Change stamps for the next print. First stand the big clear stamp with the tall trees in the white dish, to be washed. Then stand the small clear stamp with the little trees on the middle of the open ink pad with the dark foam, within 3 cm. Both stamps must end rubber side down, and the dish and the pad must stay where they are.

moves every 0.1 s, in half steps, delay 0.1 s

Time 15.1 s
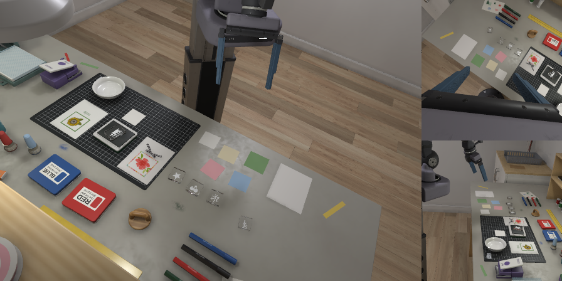C549 R536614401501589455400504505128e532504494

hold
R489504498502504501500
R473510493502508504486
R449520486506516509500
R424528479508526513486
R412532476507530515500
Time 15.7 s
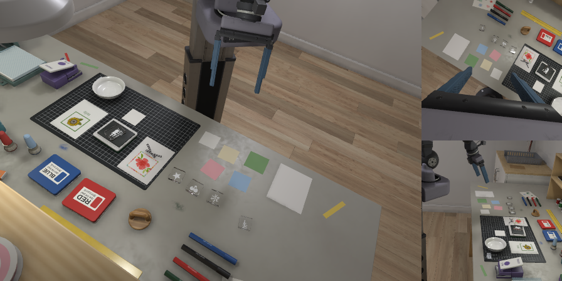C549 R528617399494591458401499514102e532504490

R411532477503528517486
R414530480500526517500
R419526483499524516485
R422526483496524517500
R425526485494522515500
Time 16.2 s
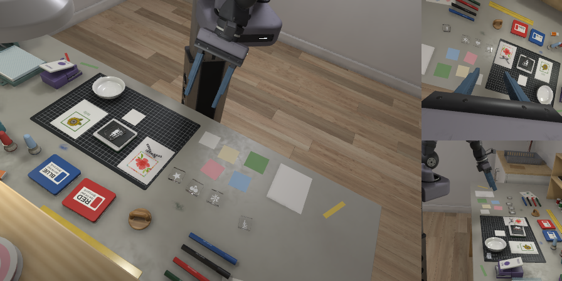C549 R505625394472589465408486537071e531506473

R428524489494522515500
R426524490493520514500
R428524492491518513500
R429526494490518515500
R427526496489518516500
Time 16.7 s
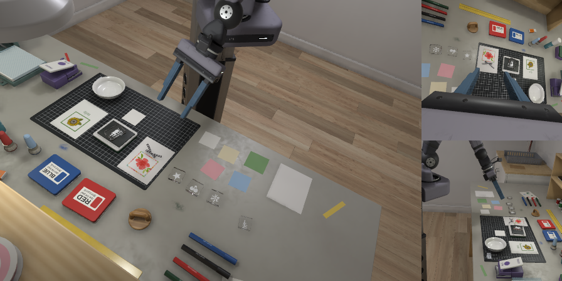C549 R486632392455583466419478554071e527510459

R429526497486516517500
R427528500483516515500
R423530503481516514500
R420532503475514512500
R418536502470514508500
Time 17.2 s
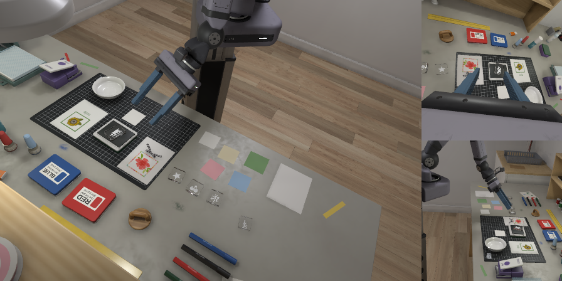C549 R466640391440571463431477569071e519518446

R421540501466514503500
R425544499467514499500
R445542496472510498500
R467534494481504496500
R486520495489502498500
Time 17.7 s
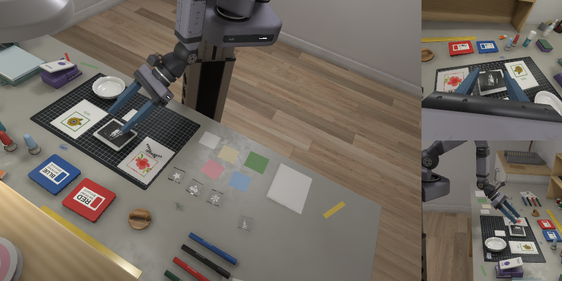C549 R447651391435559453440497580071e503533437

hold
R500500500499500502500
hold
hold
R500502500
R494510498
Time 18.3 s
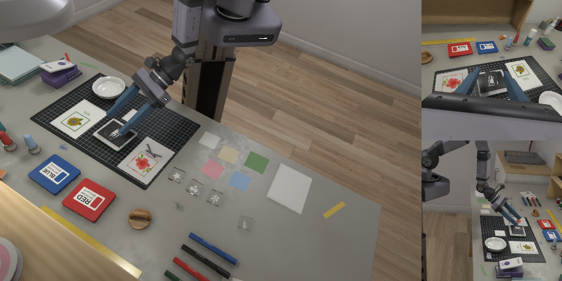C549 R446653391435558451440500580071e500537436

R491518496
R489526495
R488528492500498500500
R492524494
R495516497
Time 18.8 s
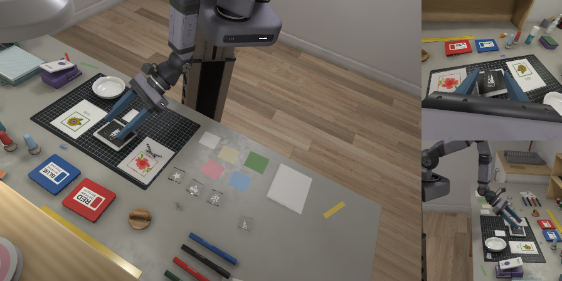C549 R444658390435558451440500580071e497542434

R498508499
R498504499
hold
hold
hold
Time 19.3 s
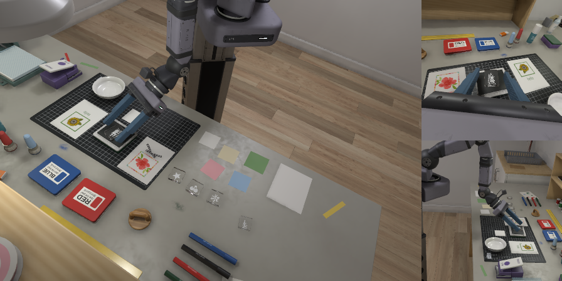C549 R443660389435558450439500580071e496544433

R500500500500500500460
R500500500500500500460
R500500500500500500460
R500500500500500500490
R500500500500500500490
R500500500500500500490
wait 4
R502486501
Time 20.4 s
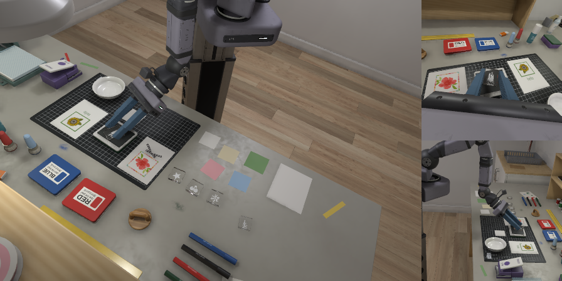C549 R443660389435558450439500580040e496544433

R499470509500502500500
R489458534500508500500
R479458566500516500500
R473470588500522500500
R468486599500528500500
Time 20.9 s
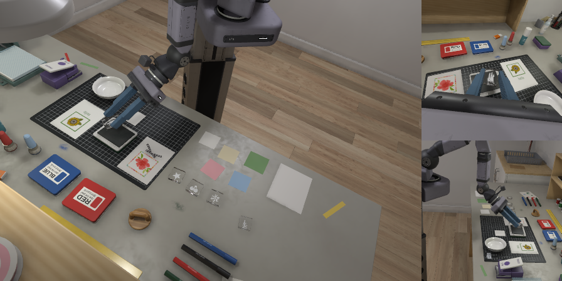C549 R441653396432558454444500583040e497536438

R466496605500530500500
R465498607502530501500
R467500608502530501500
R467502604500528500500
R470506596500524500500
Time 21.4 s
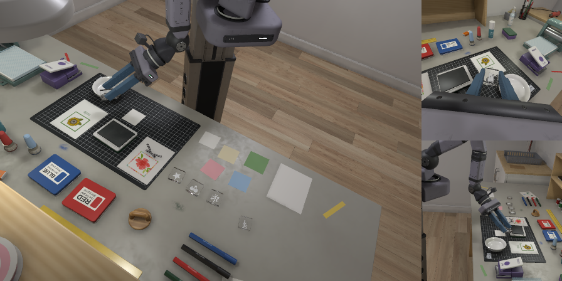C549 R433651424423558473467500594040e491533446

R476512581502518501500
R485516550502512501500
R492516526
R497512508
R499504502
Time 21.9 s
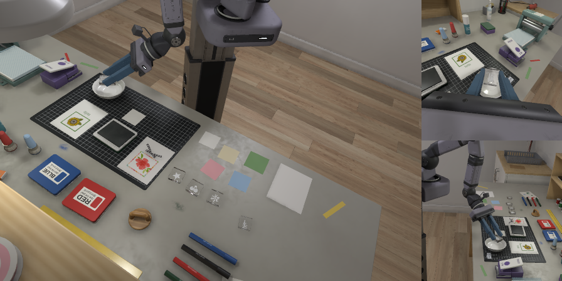C549 R427654442420558485481500598040e483536451

hold
hold
R500510500
R502524501
R501536503
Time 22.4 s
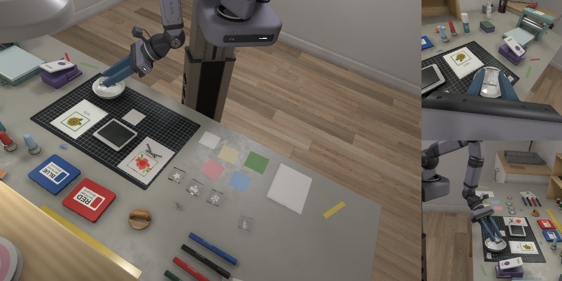C549 R427656442420558485481500598040e482538451

R500540500
R500530500
R500520500
R500510500
R500506500
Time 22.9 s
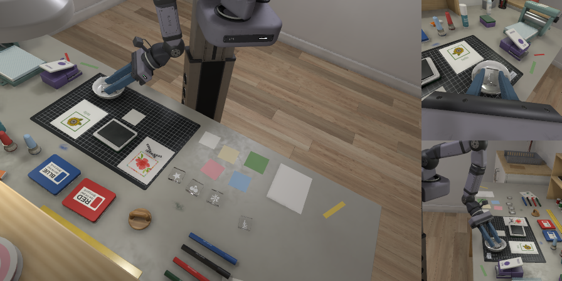C549 R427664443420558485481500598040e478546448

hold
hold
R500502500500500500510
R500502500500500500507
hold
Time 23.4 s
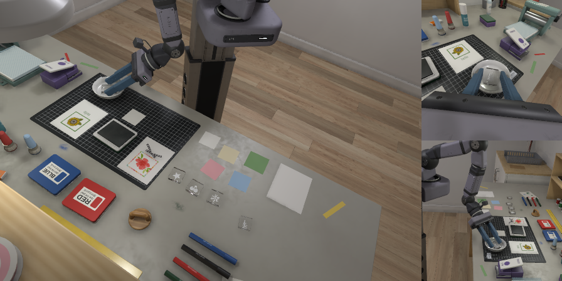C549 R427664443420558485481500598048e478547448

hold
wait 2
R500484500
R502464497500498500513
R508440478500496500500
R512428455500492500500
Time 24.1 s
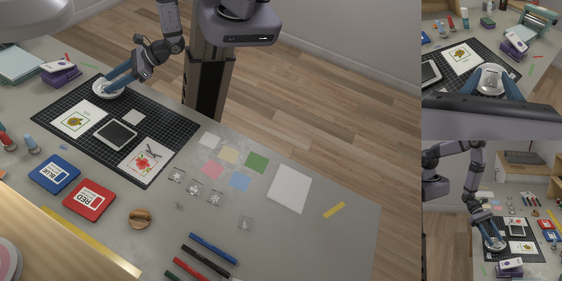C549 R428659442420558484480500598060e479544449

R520438426500488500500
R526460406500484500500
R531480392499482502500
R533494389499480502500
R537500390500480500500
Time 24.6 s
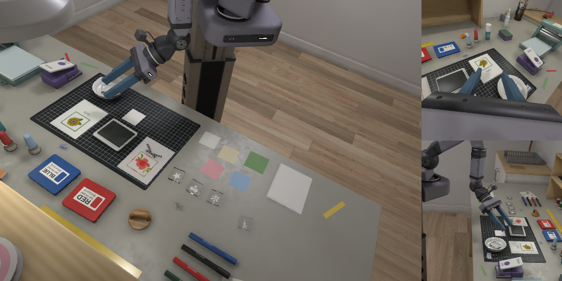C549 R434647419422557473467500595060e494531446

R544500394498478499500
R552500397498478499500
R558500402500476500500
R566500405500476500500
R571500408497474501500
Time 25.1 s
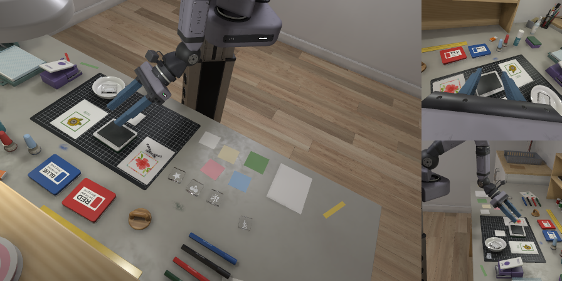C549 R447647391429557458449500586060e505532437

R576500411497474501500
R579500414500474500500
R581500418500474500500
R581500418498474499500
R583500419498474499500
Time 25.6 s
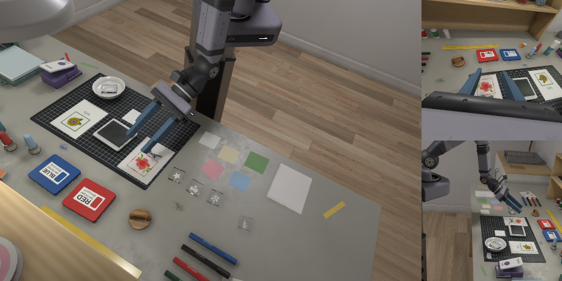C549 R468647368440556443431500572060e516534431

R585500420500474500500
R590502426500474500500
R594500431498476499500
R598498439498476499500
R602500444500476500500
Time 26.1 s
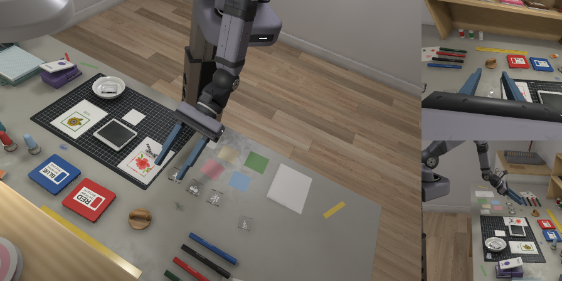C549 R492647347455556431416500555060e526537427

R603500452500476500500
R606500456498476499500
R609500461498478499500
R610502464500480500500
R608508463500480500500
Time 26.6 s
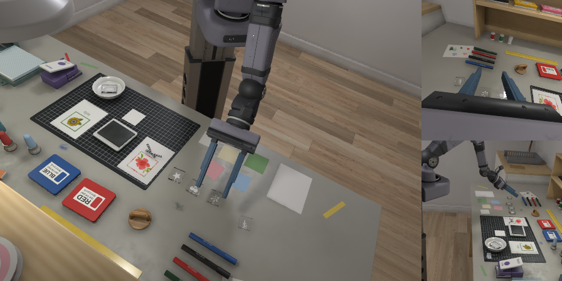C549 R520647335470556423407500536060e537540425

R603516464500482500500
R585536471500484500500
R565550479498486499500
R535548488498490499500
R511534495
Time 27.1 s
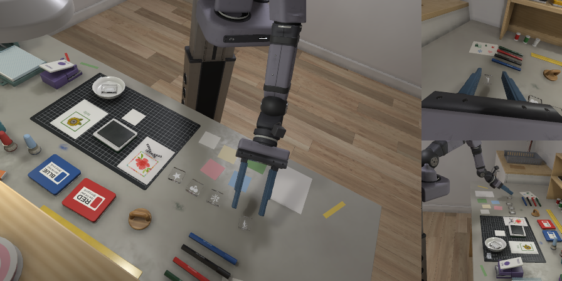C549 R543656327481555419403500523060e548549422

R500518500500498500500
hold
hold
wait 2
R499508494
R501516488
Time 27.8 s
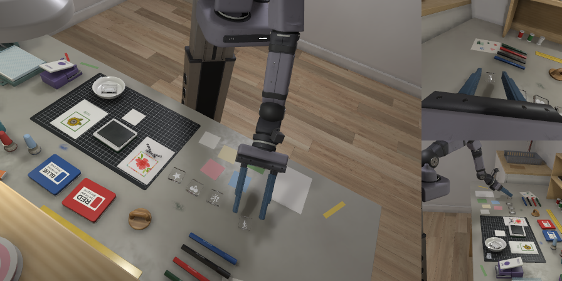C549 R543659327482555419402500521060e548553420

R500526486
R500530486500502500500
R500524490
R501514496
R499508497
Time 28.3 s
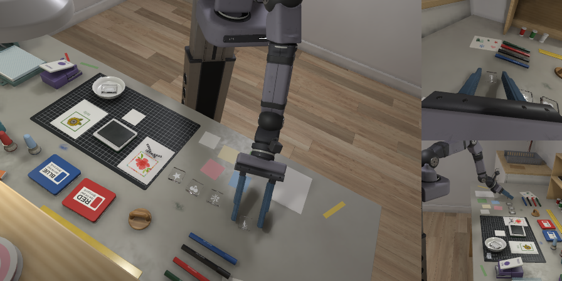C549 R543665324481555419403500522060e549559418

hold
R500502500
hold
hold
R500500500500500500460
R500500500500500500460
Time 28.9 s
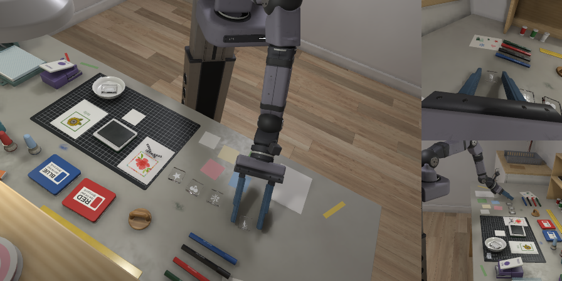C549 R543666324481555419403500522060e549560418

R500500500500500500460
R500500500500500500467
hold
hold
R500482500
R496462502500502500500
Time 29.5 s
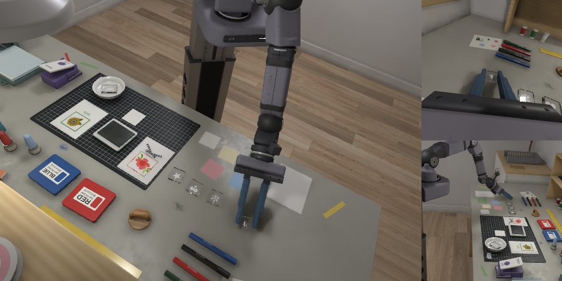C549 R543666324481555419403500522033e549560418

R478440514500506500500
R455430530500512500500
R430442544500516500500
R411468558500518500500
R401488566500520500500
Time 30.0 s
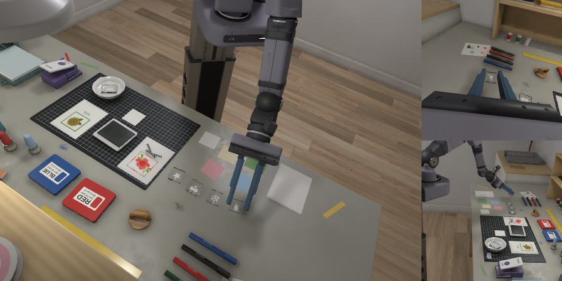C549 R532652331475555421405500531034e545546422

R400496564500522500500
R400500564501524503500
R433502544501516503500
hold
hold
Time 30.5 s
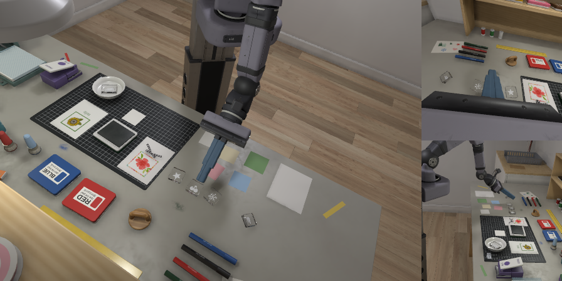C549 R510651346462555426411500545000e536540425

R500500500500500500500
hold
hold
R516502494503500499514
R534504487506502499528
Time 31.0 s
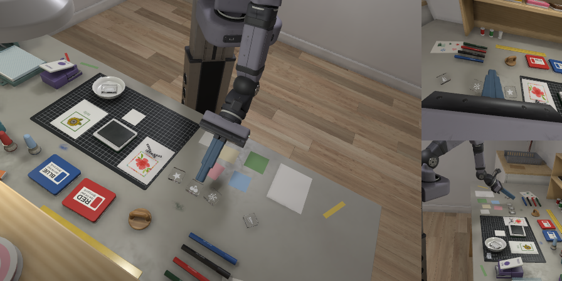C549 R510651346462555426411500546000e536540425

R554506479511506495500
R570508473514510490514
R574508471514512487500
R573508472510514490514
R569508474505518496500
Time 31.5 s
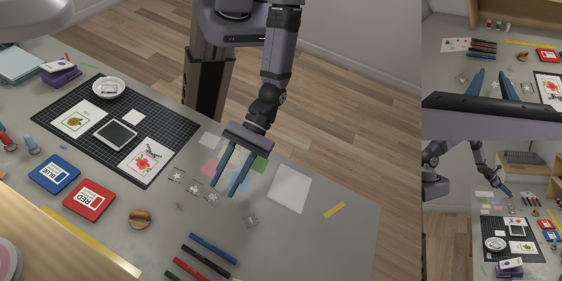C549 R526652339461565435415501552055e545541425

R566508475501520506512
R563510476497524515500
R556510478495528518500
R546512483494528513500
R536512483492526509500
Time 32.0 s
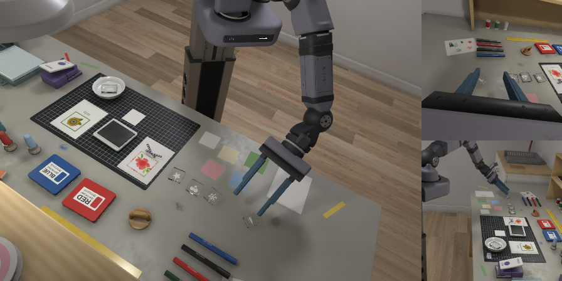C549 R543655332442560445428495570068e561557423

R526514484489524505500
R514518483490522500500
R502516487492518497500
R498508492495510497500
hold
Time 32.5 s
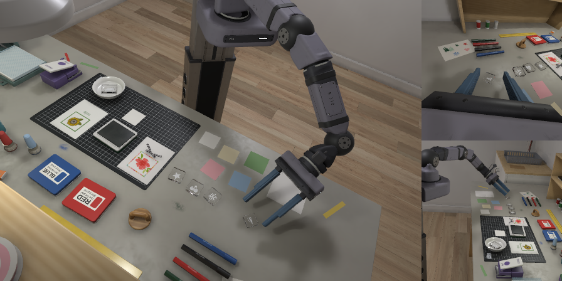C549 R547659329431556454444499583068e566583422

R501498498
hold
hold
R499508494
R497518491
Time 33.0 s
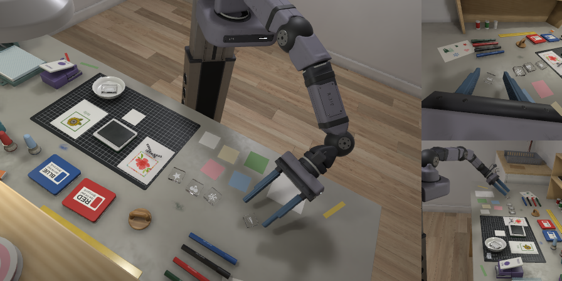C549 R547659329431555454444500583068e566584422

R492528490
R494530488
R493526493e488578514
R495516497e489558516
R497508498e495518507
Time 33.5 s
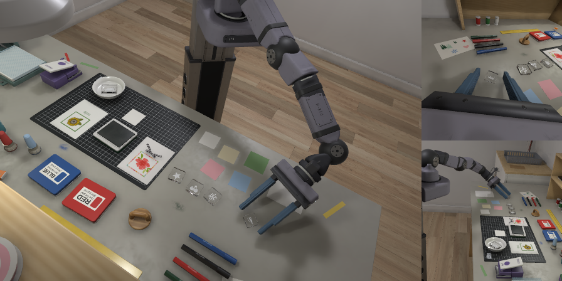C549 R546666327431555454445500583068e564600424

Re499490497
hold
R500500500
hold
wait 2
R500500500500500500460
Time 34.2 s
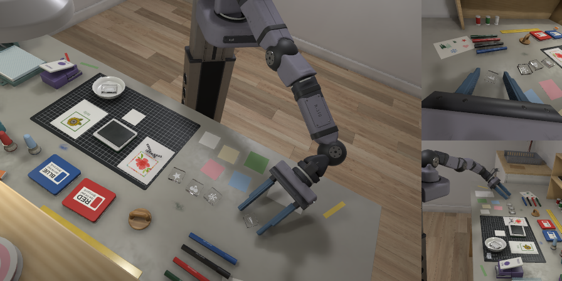C549 R545666326431555454444500583068e564601424

R500500500500500500460
R500500500500500500460
R500500500500500500490
R500500500500500500490
R500500500500500500490
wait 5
R501486498
R498470499
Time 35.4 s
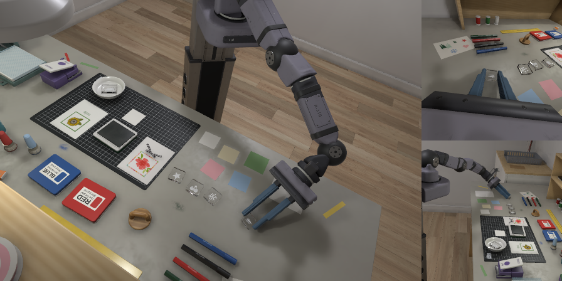C549 R545666326431555454444500583033e564601424

R488456499
R476448503
R466448503
R442456506
R414468509
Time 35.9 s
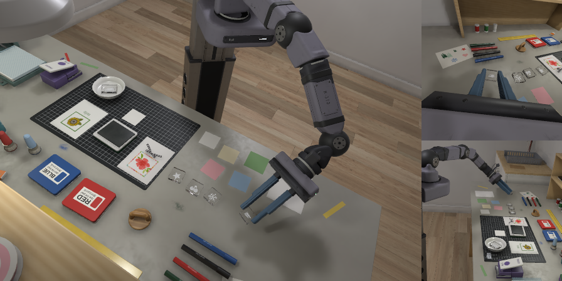C549 R541655326431555453444500583033e563579420

R398484510
R396494510
R397500516
R396500523
R398500532
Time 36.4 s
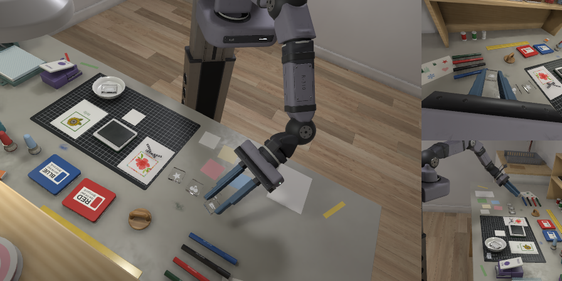C549 R515651329431555453444500583033e551561418

R402498537
R404498543
R407500550
R409500554
R410500557
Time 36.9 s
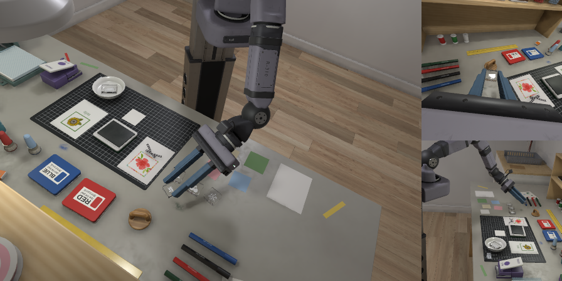C549 R489651340431555453444500583033e536551419

R413500559
R415500563
R419498568
R423498573
R431500579
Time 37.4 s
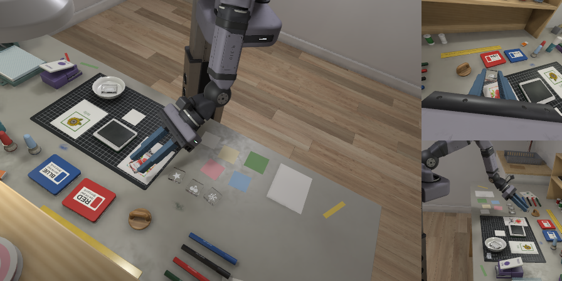C549 R466651357431555453444500583033e521543424

R436500585
R441500588499498502500
R447502590
R454506585
R459510574
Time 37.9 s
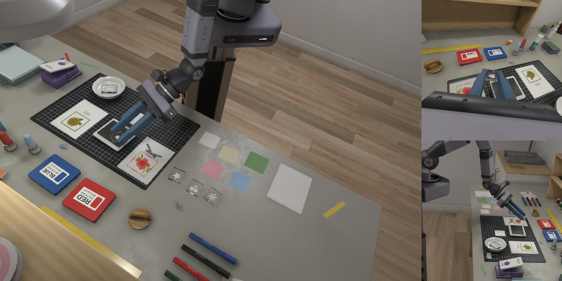C549 R449651380431555452443500582033e507538431

R471516548
R486520524
R496514509
hold
hold
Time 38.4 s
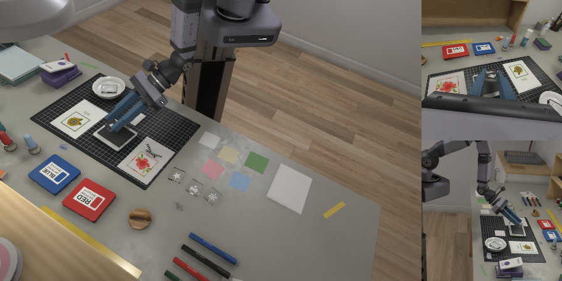C549 R443655391431555452443500582033e498540434

hold
R500512500
R503526502
R503530502
R502524501
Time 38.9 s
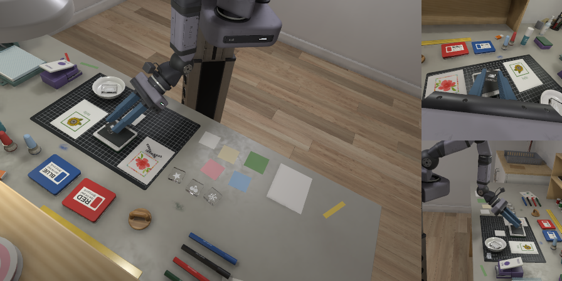C549 R443657392431555453443500582033e498543433

R500516500
R500508500
hold
hold
R500504500501500498513
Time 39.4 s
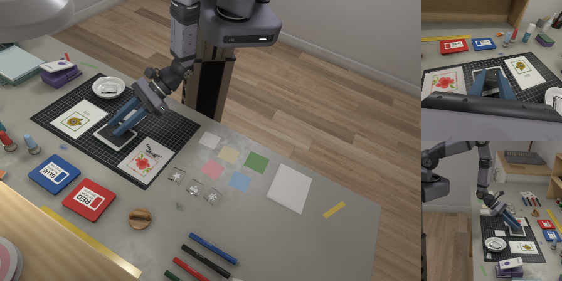C549 R444661392431554452443500582033e497546431

hold
hold
hold
R502490501
R502474501
